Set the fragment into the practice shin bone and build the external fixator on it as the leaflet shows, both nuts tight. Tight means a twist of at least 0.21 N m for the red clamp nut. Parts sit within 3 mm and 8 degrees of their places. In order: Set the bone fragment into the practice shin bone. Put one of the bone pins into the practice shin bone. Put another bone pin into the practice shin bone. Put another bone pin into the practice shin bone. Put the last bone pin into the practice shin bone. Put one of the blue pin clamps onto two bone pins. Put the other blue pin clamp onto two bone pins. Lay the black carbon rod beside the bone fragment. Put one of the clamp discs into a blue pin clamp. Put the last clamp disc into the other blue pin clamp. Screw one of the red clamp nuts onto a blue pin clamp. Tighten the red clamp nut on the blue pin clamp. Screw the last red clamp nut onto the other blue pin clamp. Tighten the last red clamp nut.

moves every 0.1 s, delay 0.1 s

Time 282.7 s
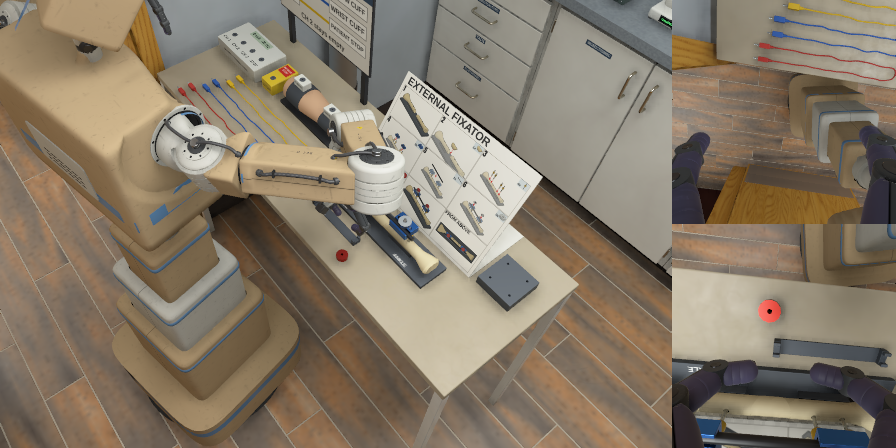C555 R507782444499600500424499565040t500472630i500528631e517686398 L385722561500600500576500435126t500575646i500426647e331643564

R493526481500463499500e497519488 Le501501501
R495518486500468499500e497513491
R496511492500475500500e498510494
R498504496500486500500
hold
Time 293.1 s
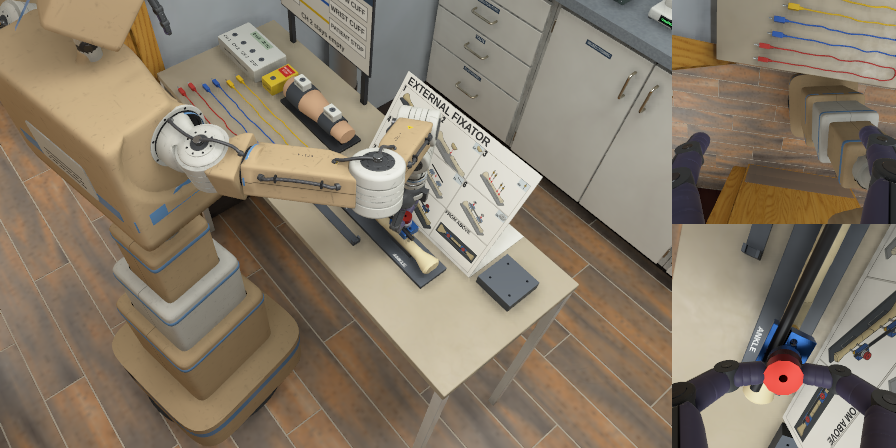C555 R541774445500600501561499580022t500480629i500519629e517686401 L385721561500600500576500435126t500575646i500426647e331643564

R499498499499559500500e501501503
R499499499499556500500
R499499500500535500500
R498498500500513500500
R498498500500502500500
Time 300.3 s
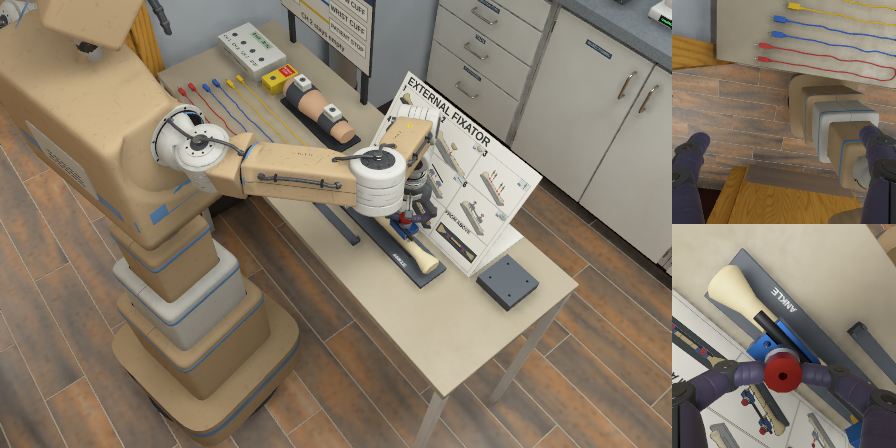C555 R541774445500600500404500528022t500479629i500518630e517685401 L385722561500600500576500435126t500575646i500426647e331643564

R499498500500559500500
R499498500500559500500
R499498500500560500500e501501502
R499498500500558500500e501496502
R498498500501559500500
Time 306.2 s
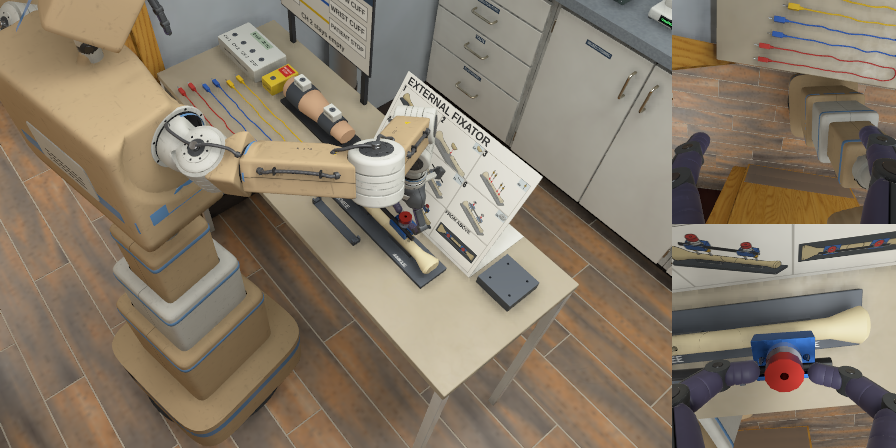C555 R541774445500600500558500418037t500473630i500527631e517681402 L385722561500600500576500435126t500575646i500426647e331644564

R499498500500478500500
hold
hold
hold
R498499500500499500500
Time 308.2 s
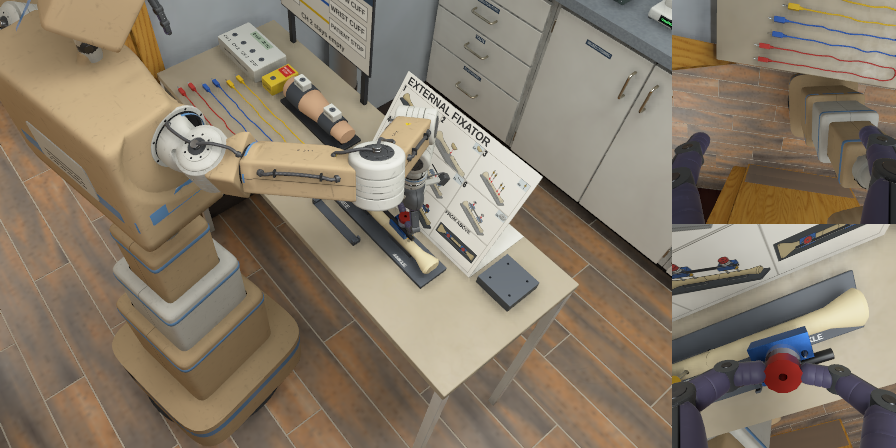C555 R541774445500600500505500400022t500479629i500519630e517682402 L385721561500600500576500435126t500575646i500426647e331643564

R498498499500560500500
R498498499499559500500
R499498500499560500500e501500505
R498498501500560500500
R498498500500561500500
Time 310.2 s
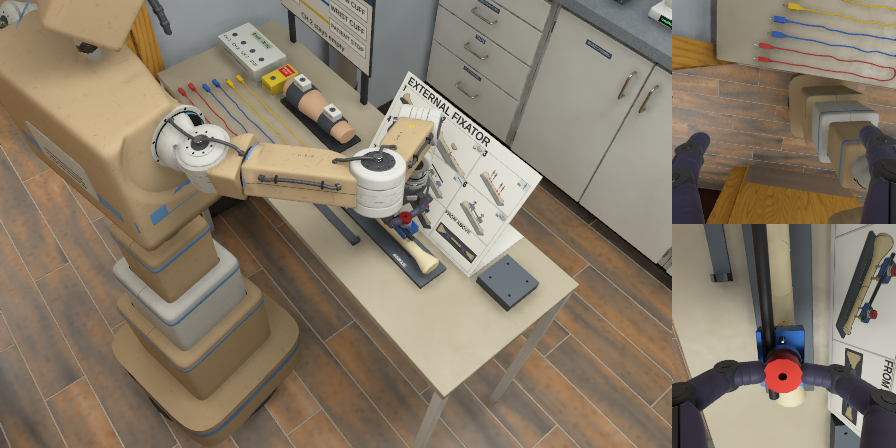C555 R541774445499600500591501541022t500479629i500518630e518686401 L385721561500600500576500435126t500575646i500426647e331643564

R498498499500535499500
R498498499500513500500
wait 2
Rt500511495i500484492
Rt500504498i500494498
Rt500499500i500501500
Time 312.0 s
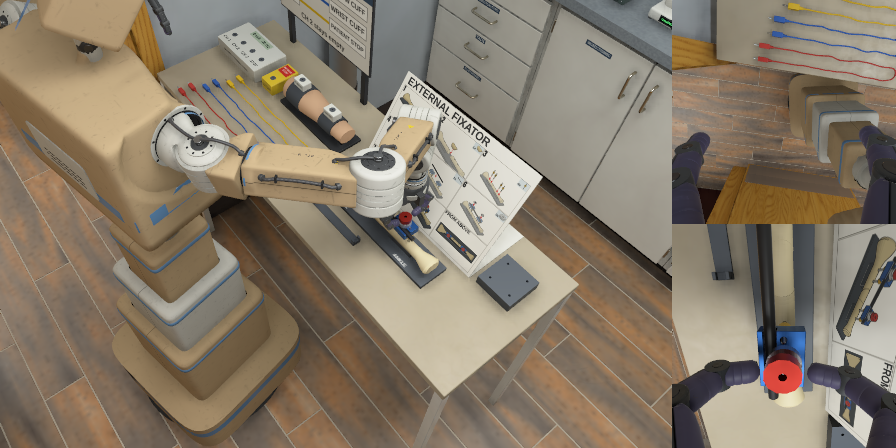C555 R541774445500600500570500571036t500473630i500526631e517685401 L385722561500600500576500435126t500575646i500426647e331643564

R498499500500440500500e501495502
R498499500500440500500
R498498500500440500500
R498498499500441500500
R498498499500441500500e500493502
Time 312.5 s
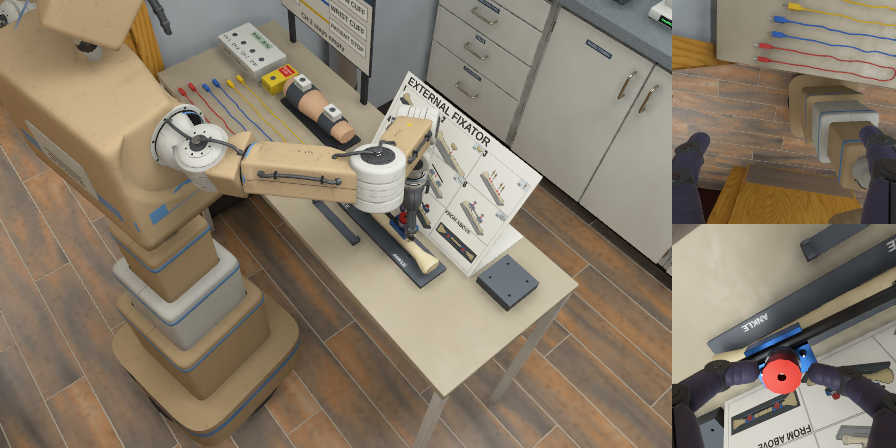C555 R541774445499600500478500597036t500473630i500526631e518684402 L385722561500600500576500435126t500575646i500426647e331643564

R499498499500441500500
R499498499500440500500
R498498500500440500500
R498498499500440500500
R499498499500441499500
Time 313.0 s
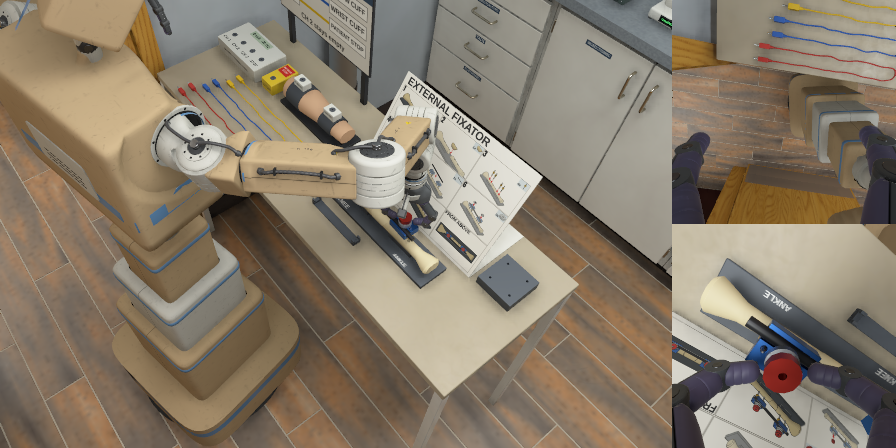C555 R541774445499600499401499513036t500473630i500526631e517682402 L385722561500600500576500435126t500575646i500426647e331643564

R499498499500441499500
R499499500500440500500
R499499500500440500500
R499498499500441500500e500500500
R499498499500442500500
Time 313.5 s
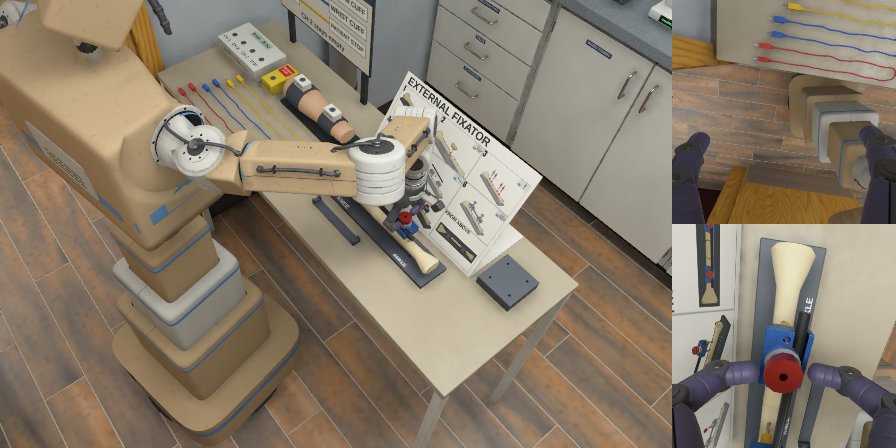C555 R541774445500600500444500417036t500473630i500526631e517681402 L385722561500600500576500435126t500575646i500426647e331644564

R499498500500441500500e501504502
R499498500500441500500
R499499500500441500500
R499498500501441500500
R499498500501440500500
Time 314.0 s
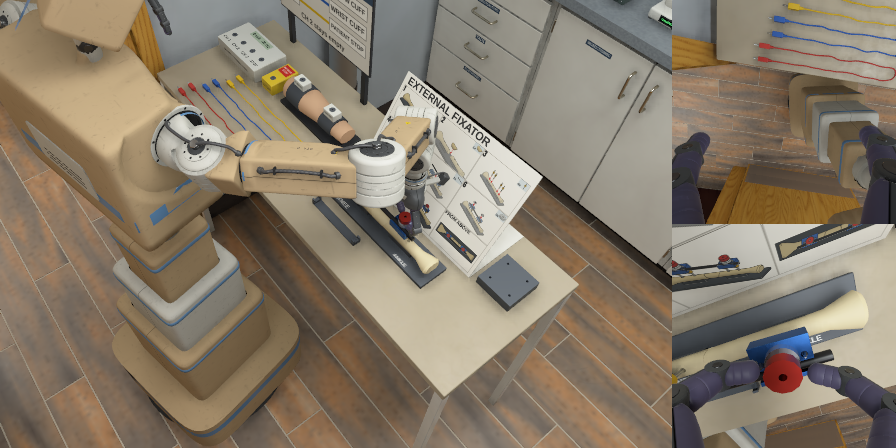C555 R541774445500600500538500408036t500473630i500526631e517681402 L385722561500600500576500435126t500575646i500426647e331643564

R498498500500444500500
R498498500500465500500
R499498500500487500500
hold
hold
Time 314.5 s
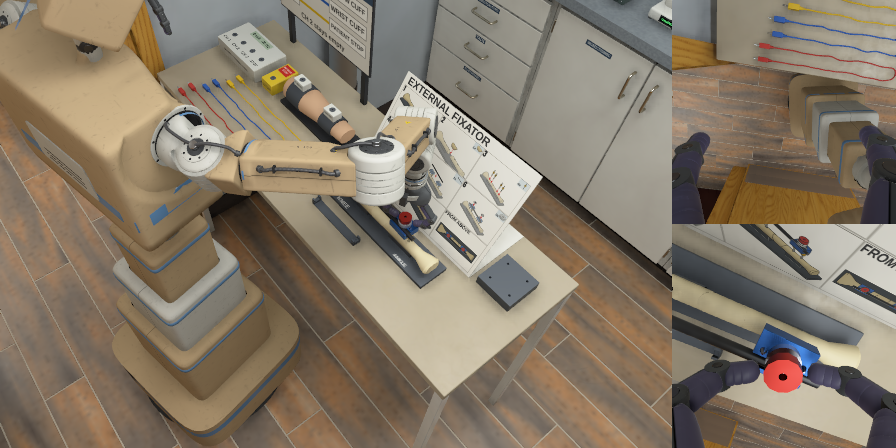C555 R541774445500600500587500450036t500473630i500526631e517680402 L385722561500600500576500435126t500575646i500426647e331643564

R498498500500499499500
R497498500500498499500t500506500i500495500
hold
Ri500495500
Rt500502500i500495500
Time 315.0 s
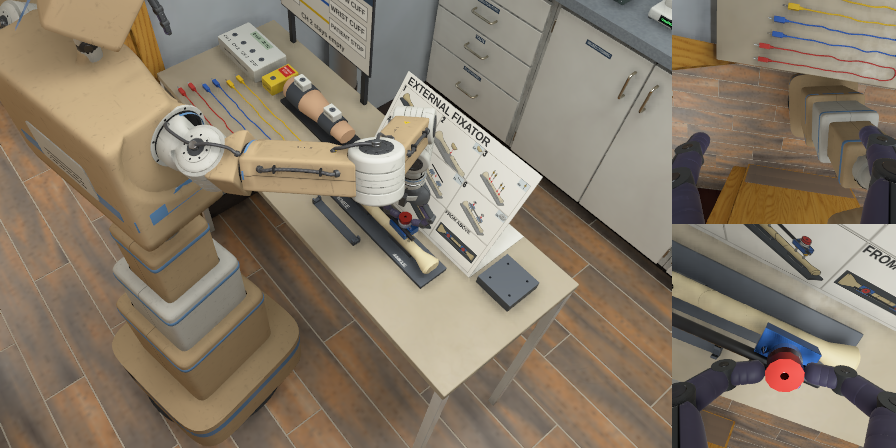C555 R541774445501600500587499452027t500478630i500522631e517680402 L385722561500600500576500435126t500575646i500426647e331643564

Rt500499500i500496499
Rt500505497i500488494
Rt500511494i500481489
Rt500513493i500480488
R499498500500504500500t500515493i500479489
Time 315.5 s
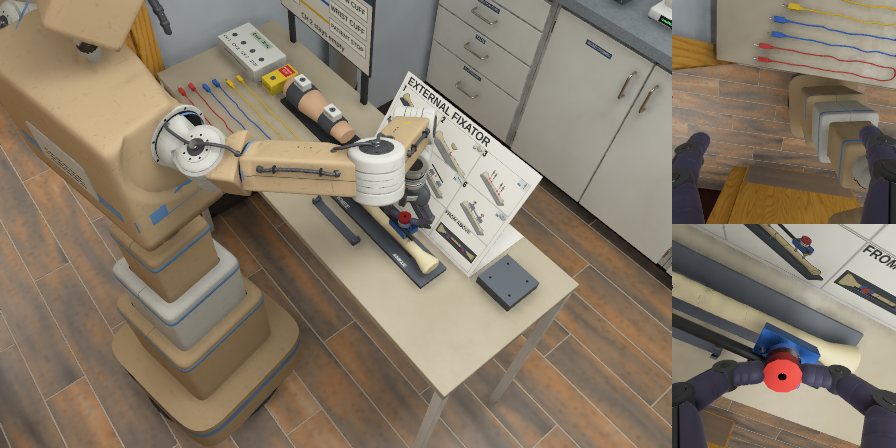C555 R541774445500600500587500451023t500479629i500518629e517680402 L385722561500600500576500435126t500575646i500426647e331643564

R498498500500524500500
R498498500500546500500
R499498499500557500500
R499498499500561500500
R498498499500561500500
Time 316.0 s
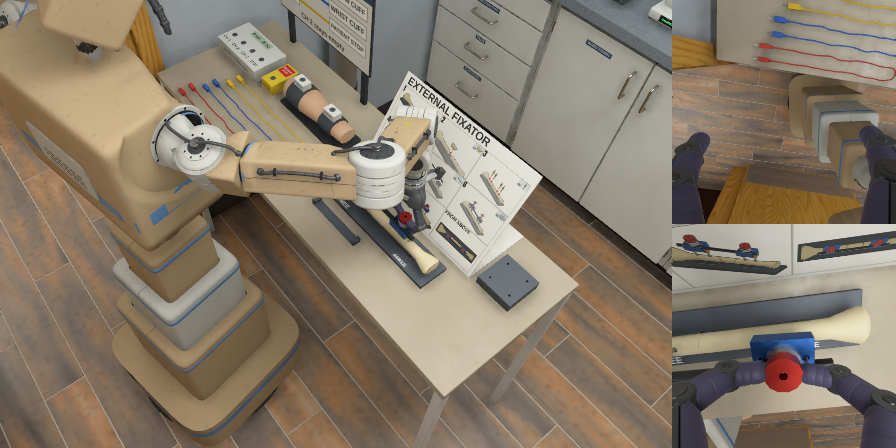C555 R541774445500600500538500407022t500480629i500519630e517682402 L385722561500600500576500435126t500575646i500426647e331643564

R498498500500561499500
R498498500500560499500
R498499500500559500500
R498499500500561500500e501501503
R498498500500559500500
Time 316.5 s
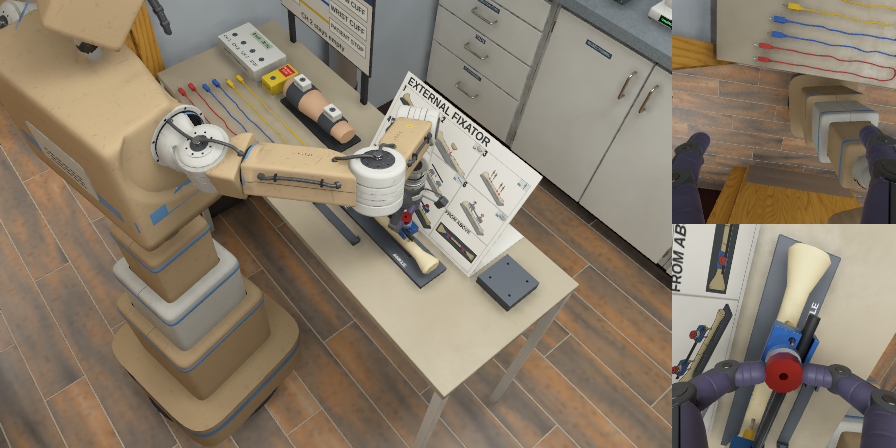C555 R541774445500600500433500426022t500480629i500519630e517685401 L385721561500600500576500435126t500575646i500426647e331643564

R499498500500560500500
R499498500500561500500
R498498500500561500500e500498504
R498498500500561501500
R499498500500561500500
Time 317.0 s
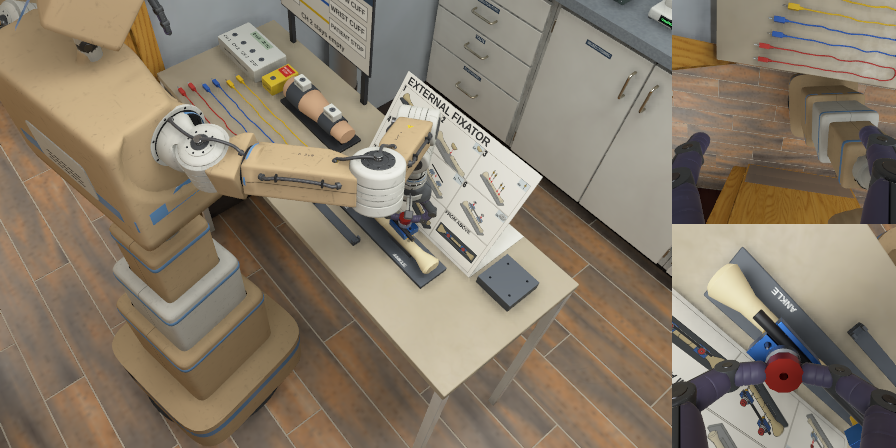C555 R541774445500600500404500527022t500480629i500519630e517686401 L385722561500600500576500435126t500575646i500426647e331643564

R499499500500560500500e500500504
R498499500500560500500
R498498500500560500500e500499503
R499498500500561500500
R499498500500561500500
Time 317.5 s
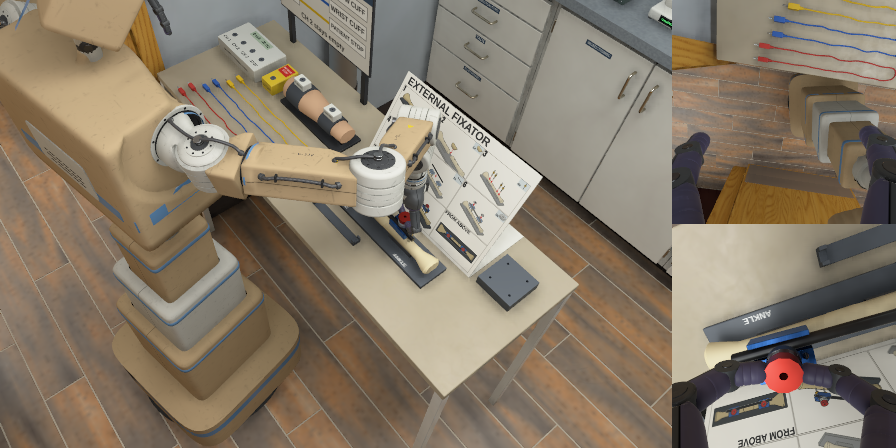C555 R541774445500600500482500598022t500480629i500519630e518686401 L385722561500600500576500435126t500575646i500426647e331643564

R499498499500559500500e500498502
R499498499500559500500
R499498500500560500500
R498499499500561500500
R498499499500561500500e501501499
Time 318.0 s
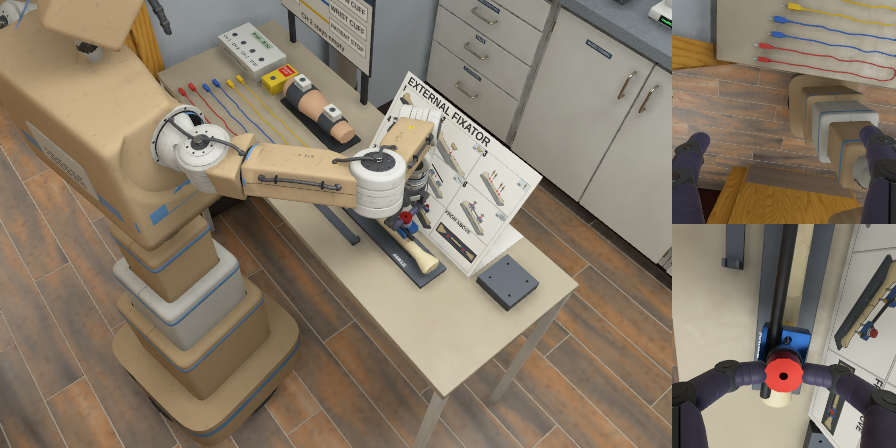C555 R541774445500600500587500550022t500480629i500519630e517687401 L385722561500600500576500435126t500575646i500426647e331643564

R498498500500555500500
R499498500500536500500
hold
R498498499500502499500
hold
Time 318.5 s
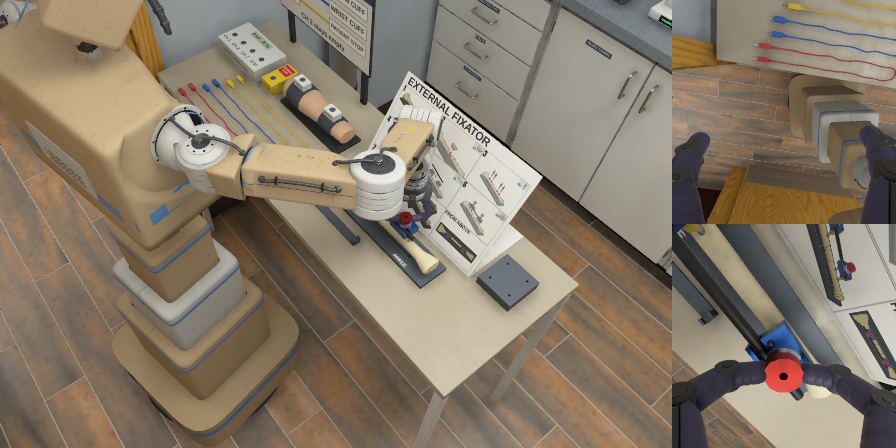C555 R541774445500600500600500499022t500480629i500519630e517687401 L385722561500600500576500435126t500575646i500426647e331643564

hold
Rt500510495i500483491
Rt500504499i500493498
Rt500499500i500501500
Rt500497500i500503500
R499499500t500495500i500504500
hold
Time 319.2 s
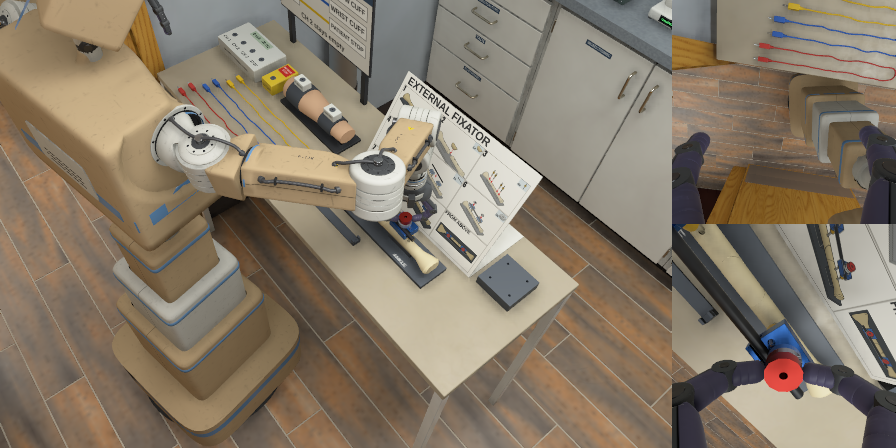C555 R541774445500600500600500499028t500477630i500521630e517687400 L385722561500600500576500435126t500575646i500426647e331643564

Rt500498500i500503500
hold
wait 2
R498498500500496500500t500499500i500502500
R498498500500476500500
R499498500500453500500
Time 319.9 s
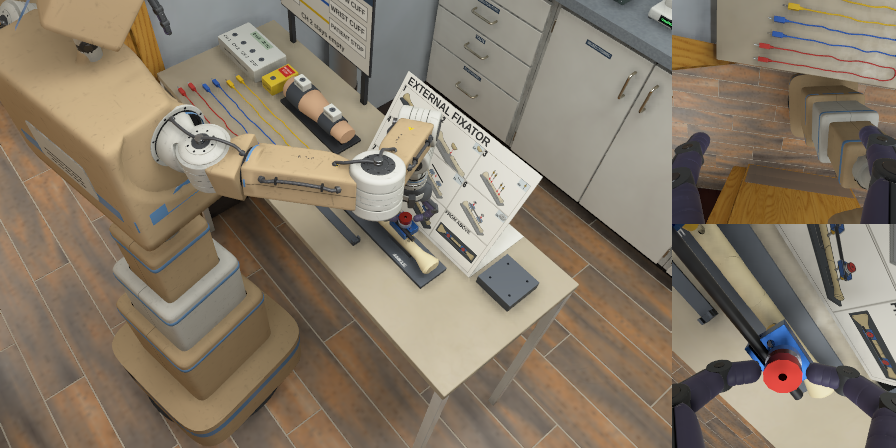C555 R541774445500600500600500506035t500474630i500526631e517687401 L385722561500600500576500435126t500575646i500426647e331643564

R499498500500443500500
R498498500500440500500e500494505
R498499500500441500500
R499498500500441500500
R498498500500441500500
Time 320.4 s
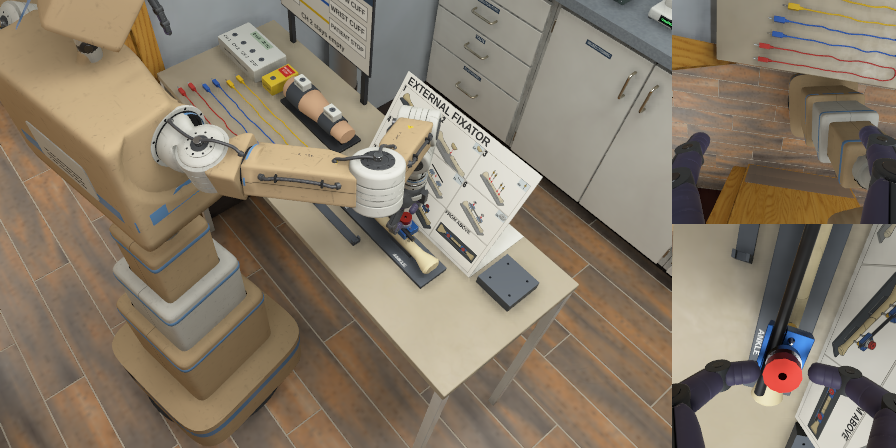C555 R541774445500600500544500590036t500473630i500527631e517685401 L385722561500600500576500435126t500575646i500426647e331643564

R498498500500440500500
R498498499500441500500e500493505
R499498499500439500500
R499498500500440500500
R498498500500441499500
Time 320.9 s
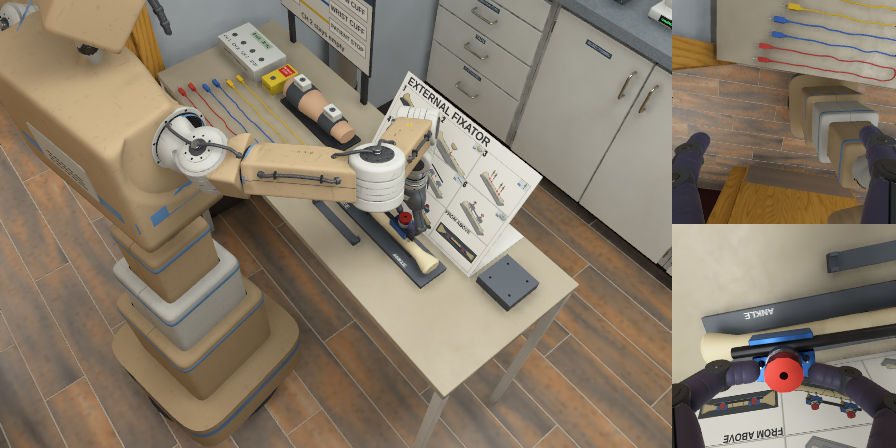C555 R541774445499600500439499579036t500473630i500527631e517683402 L385722561500600500576500435126t500575646i500426647e331644563

R498499500500441499500
R498499499500441500500e501495506
R499498500500440500500
R499498500500440499500
R498499499500441499500
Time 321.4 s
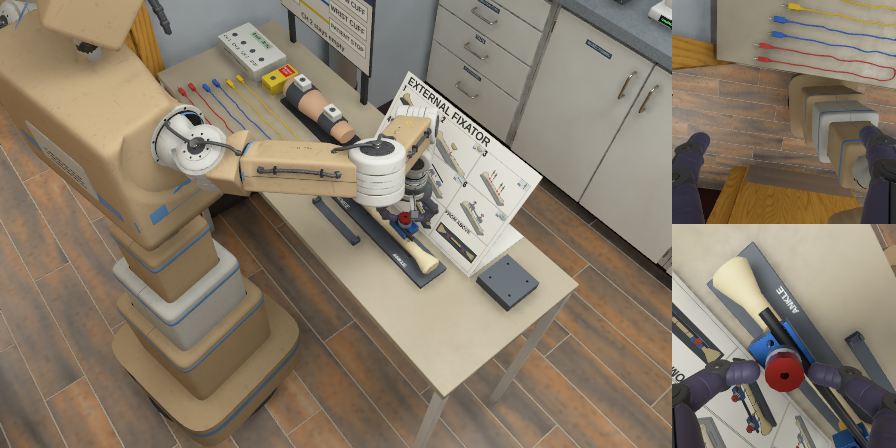C555 R541774445500600500402499480036t500473630i500527631e517681403 L385722561500600500576500435126t500575646i500426647e331643564

R498498499500442500500
R498498499500441500500e500502501
R499498500500441500500
R499498500500442500500
R499498500500440500500e501501502
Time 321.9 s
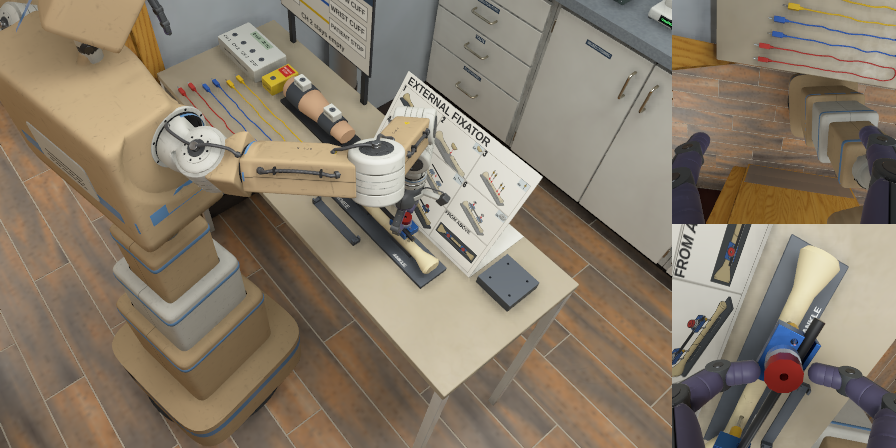C555 R541774445500600499462500408036t500473630i500527631e517681403 L385722561500600500576500435126t500575646i500426647e331644564

R498498499500440500500
R499498499500440500500
R499498500501441500500
R499498500501444500500
R499498500500465499500
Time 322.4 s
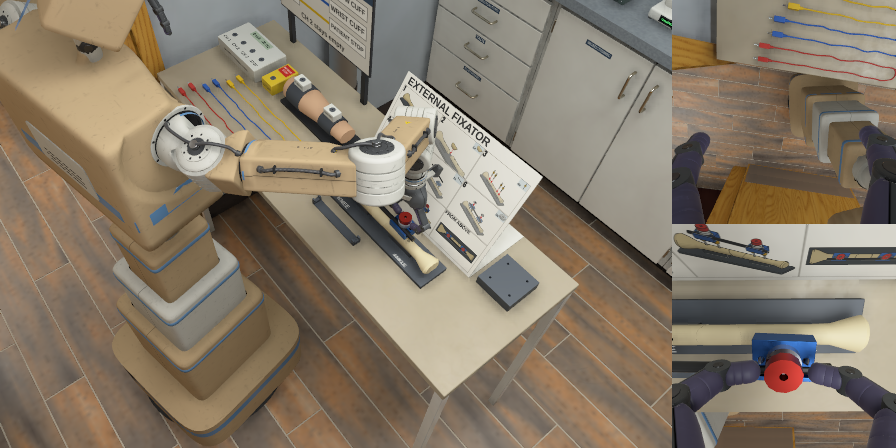C555 R541774445500600500574500432036t500473630i500527631e517680402 L385722561500600500576500435126t500575646i500426647e331643564

hold
R498499500500498500500
hold
hold
R499498499500499500500
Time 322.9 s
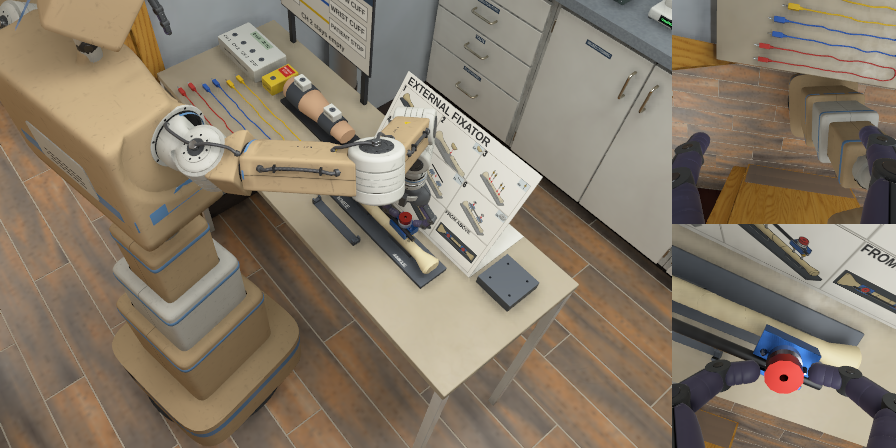C555 R541774445500600500586500449036t500473630i500527631e517680402 L385722561500600500576500435126t500575646i500426647e331643564

R499498498t500506500i500495500
R499498499500499500500
Ri500495500
Rt500497500i500495500
Rt500497500i500499500
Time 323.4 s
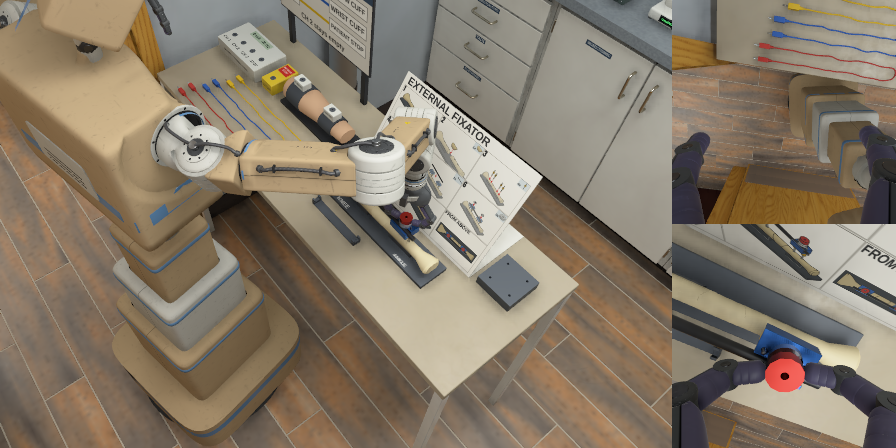C555 R541774445500600500587500451027t500478630i500522631e517680402 L385722561500600500576500435126t500575646i500426647e331643564

R498498499t500503498i500492496
Rt500512495i500483491
Rt500516493i500478487
R499498500500503500500t500514493
R499498500500522500500t500514493i500479488
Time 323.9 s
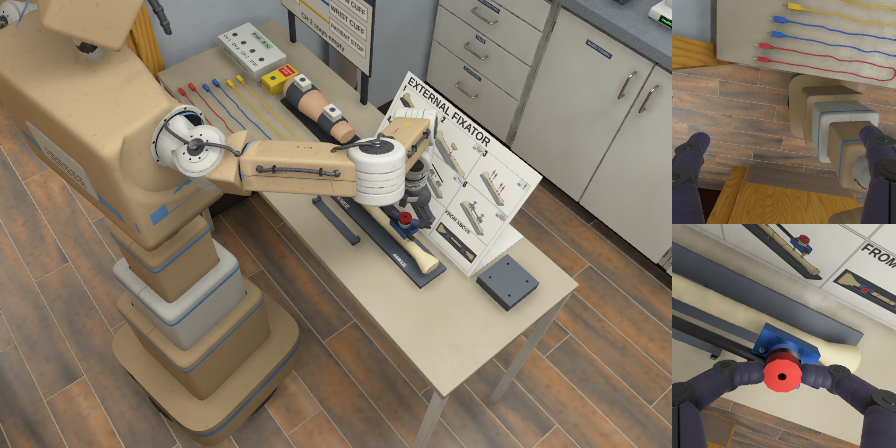C555 R541774444500600500587500450023t500479629i500518629e517680402 L385722561500600500576500435126t500575646i500426647e331643564

R499498501500542500500i500479489
R499498501500551500500
R499498500500553500500
R499498500500553499500e500501502
R499498501499552500500
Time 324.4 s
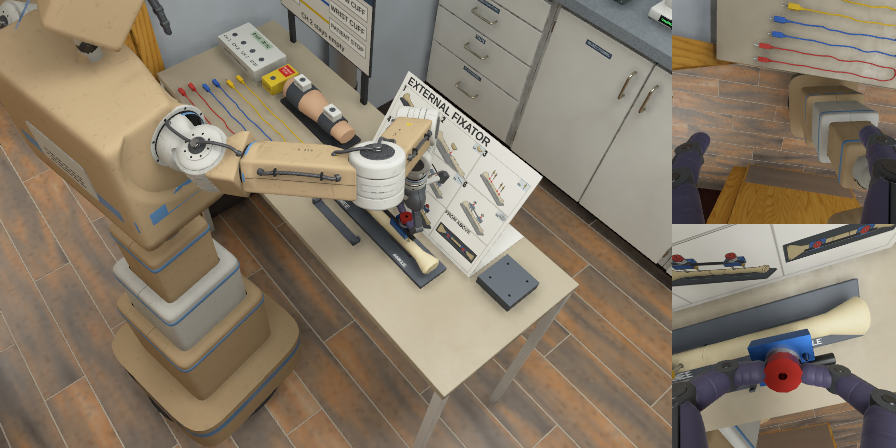C555 R542774445500600500515500401022t500479629i500518630e517682402 L385722561500600500576500435126t500575646i500426647e331644564

R499498501500552500500
R499498501500554500500
R499498500500552500500
R498498500500552500500
R498498500500553500500e501502502
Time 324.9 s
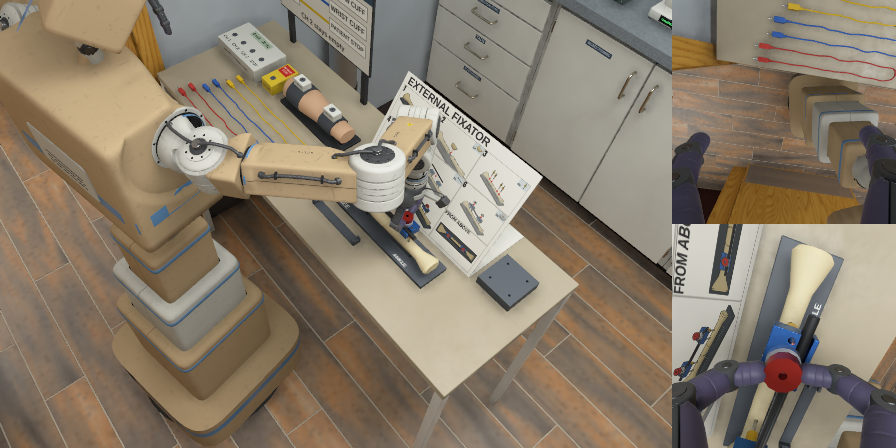C555 R542774445500600500427500432022t500479629i500518630e518685402 L385721561500600500576500435126t500575646i500426647e331644564

R498499500500553500500
R499499500500552500500
R498498500500553500500
R498498500500554500500
R499498500500551500500e500499504
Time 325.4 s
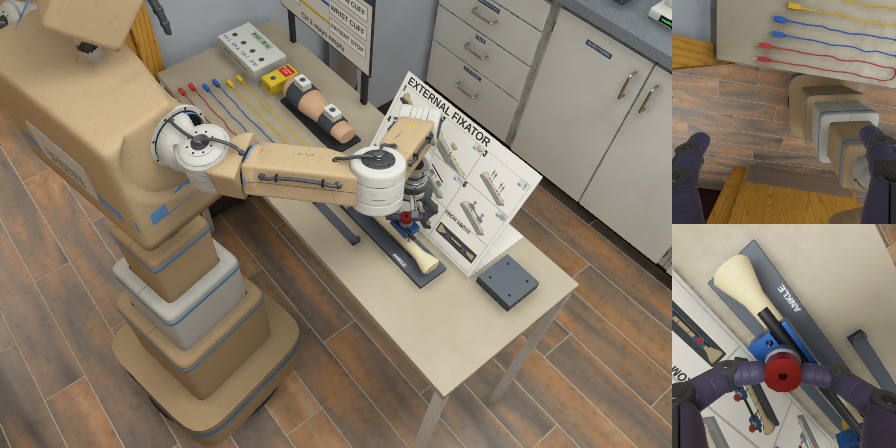C555 R542774445500600500401500514022t500479629i500518630e518686402 L385722561500600500576500435126t500575646i500426647e331643564

R499498500500541500500
R499498500500531500500e500496505
R499498500500526500500
R499498500500525500500
R498498499500525500500
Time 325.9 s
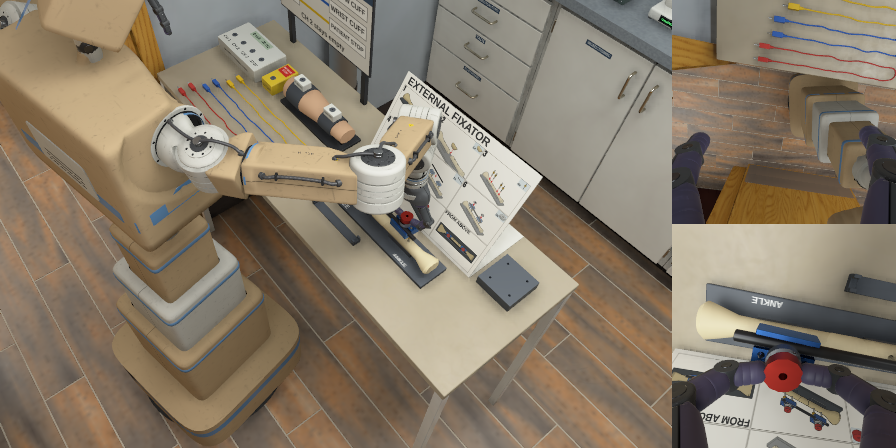C555 R542774446500600500430500572022t500479629i500519630e518685402 L385722561500600500576500435126t500575646i500426647e331644564

R498498500500526500500
R499499500500525500500
R499498500500524500500
R499498500500515500500
R499498500500506500500
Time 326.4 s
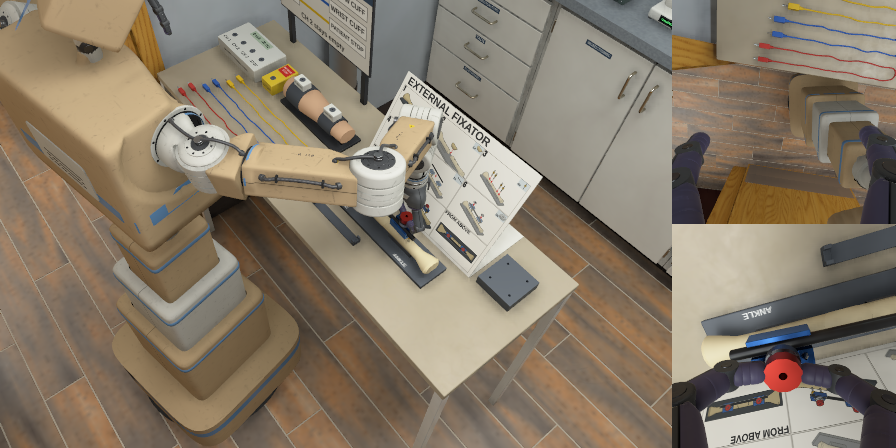C555 R542774445500600500469500595022t500479629i500519630e518687402 L385722561500600500576500435126t500575646i500426647e331643564

hold
hold
R498499500500496500500t500510495i500483492
R498499500500491500500t500508496i500486494
R498498500500489500500t500507497i500489495
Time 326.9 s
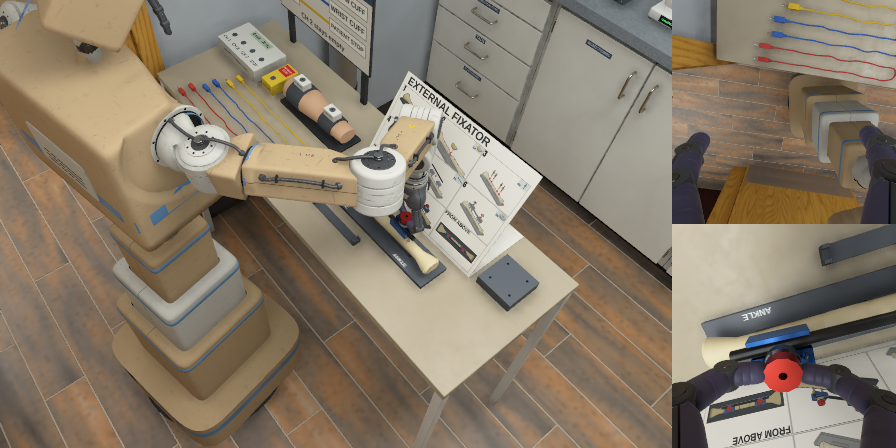C555 R542774446499600500465500594023t500479629i500519630e518687402 L385722561500600500576500435126t500575646i500426647e331643564

R498498500500490500500t500505498i500491496
R498499499500494500500i500492497
Rt500504498i500493497
hold
Rt500504499i500494498
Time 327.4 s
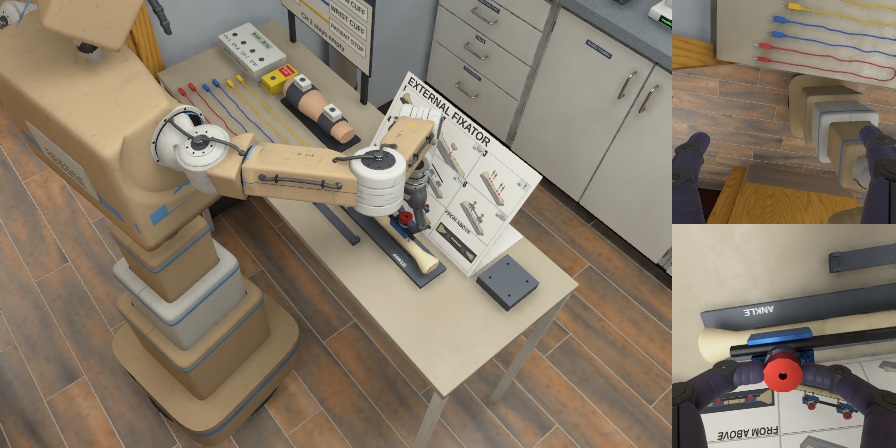C555 R541774445499600500454500589024t500479629i500519630e518686402 L385722561500600500576500435126t500575646i500426647e331643564

Rt500503499
hold
R498499500500499500500i500495498
R498499500500497500500
R498499499500496500500
hold
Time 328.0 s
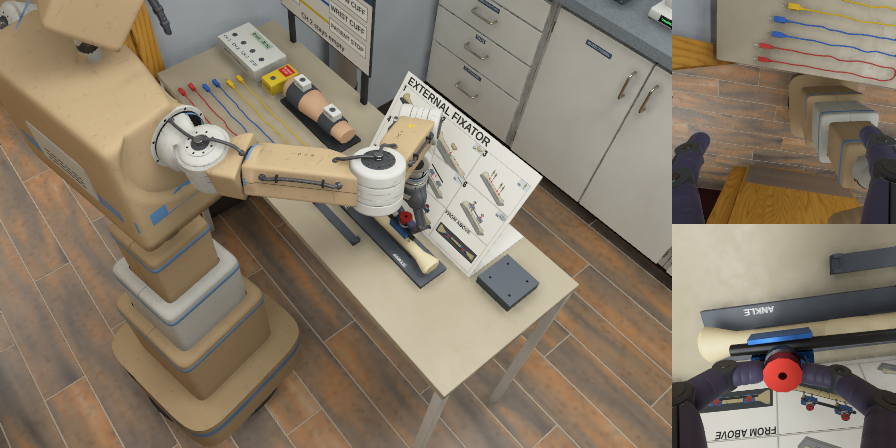C555 R541774446499600500452500588024t500478630i500519630e518686402 L385722561500600500576500435126t500575646i500426647e331643564

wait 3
Rt500502499i500497499
Rt500499500i500499500
Rt500498500i500502500
Rt500496500i500504500
Rt500495501i500505500
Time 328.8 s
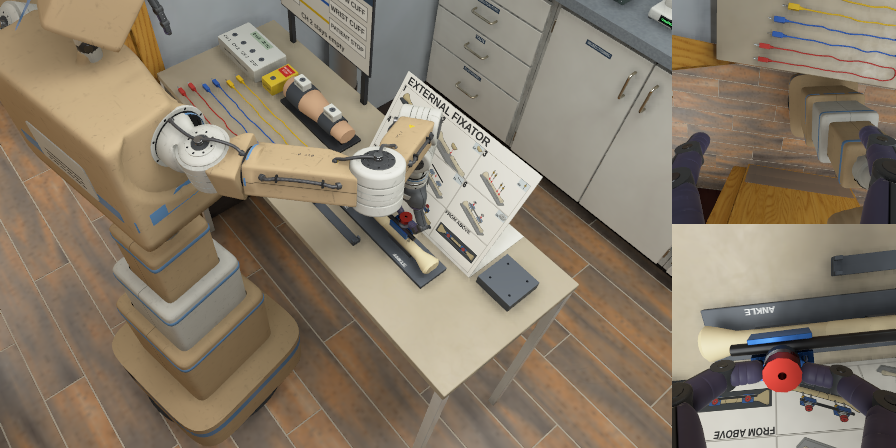C555 R541774445499600500451500587027t500476630i500521631e518686402 L385722561500600500576500435126t500575646i500426647e331643564

R499498500t500497500i500505500
Rt500499500
hold
hold
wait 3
R498492500e500492502
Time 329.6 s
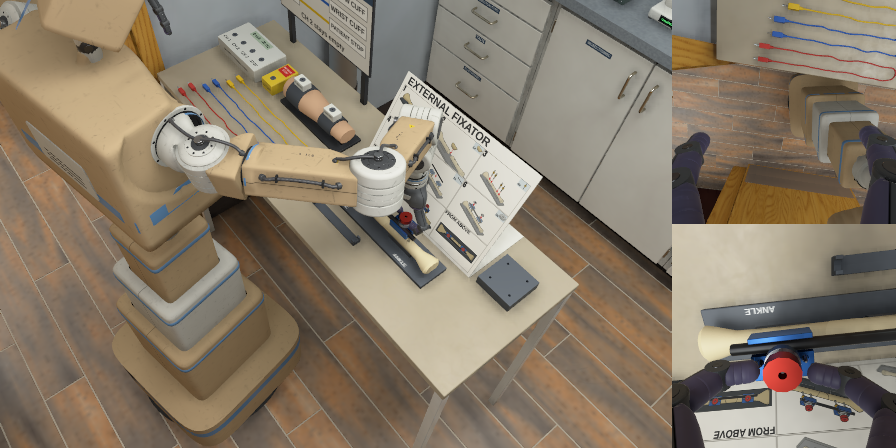C555 R541774445499600500451500587036t500473630i500526631e518686402 L385722561500600500576500435126t500575646i500426647e331643564

R497484500e499486500
R494475502500498499500e499486501
R490467504500497500500t500495500i500505500e498482500
R486457506500496500500e496472501
R483451506500495500500e494468503
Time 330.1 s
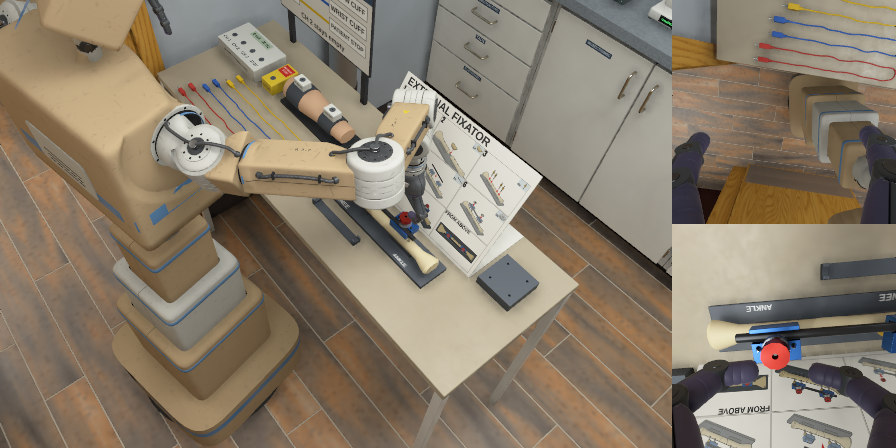C555 R539763447500600500448500585041t500471630i500528631e517680401 L385722561500600500576500435126t500575646i500426647e331643564

R483449507499494500500i500502500e492465505
R484453506499494501500e491466507
R489465504499495501500e492474506
R492478502500496501500e494481506
R496488501e497490504
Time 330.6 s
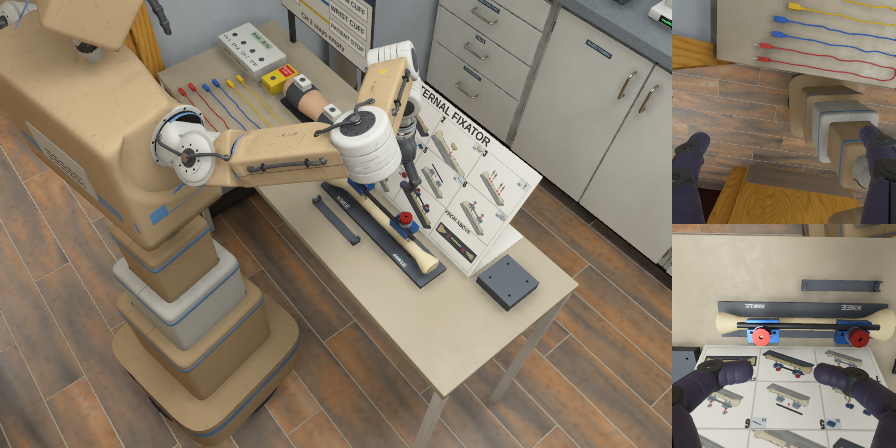C555 R532740450500600500439500580046t500468630i500531631e512662401 L385722561500600500576500435126t500575646i500426647e331643564

R498495500
hold
hold
hold
hold
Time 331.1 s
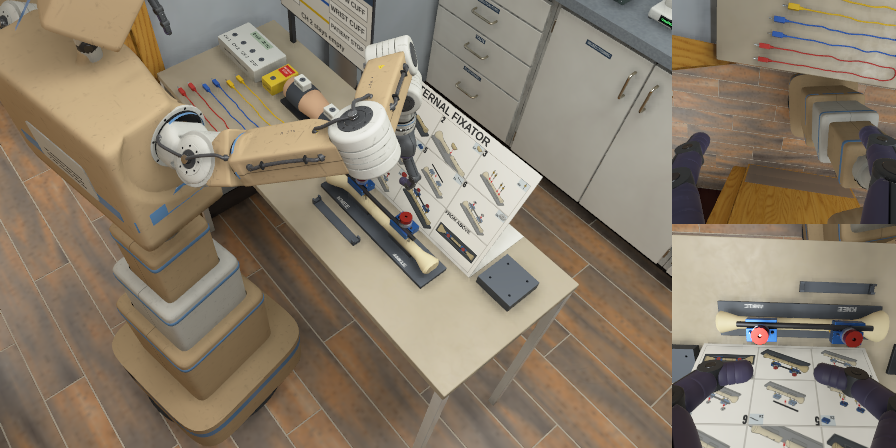C555 R531739450499600500439499579046t500468630i500531631e512661401 L385722561500600500576500435126t500575646i500426647e331643564

hold
hold
hold
hold
hold
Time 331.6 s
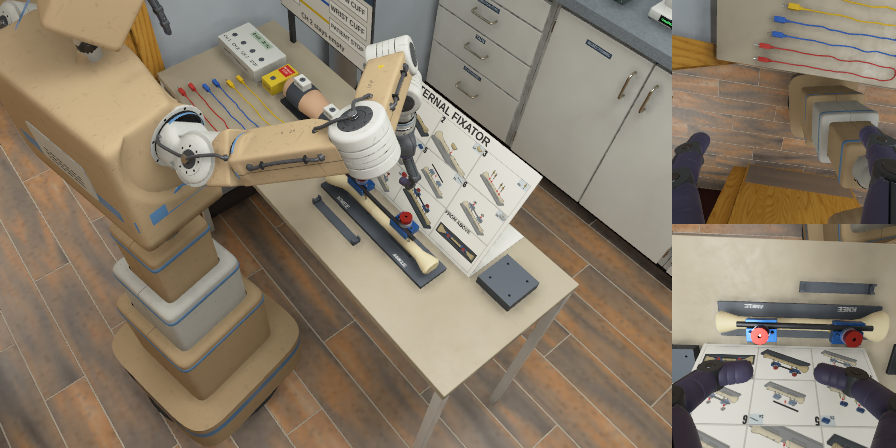C555 R531739450499600500439499579046t500468630i500531631e512661401 L385722561500600500576500435126t500575646i500426647e331643564

done
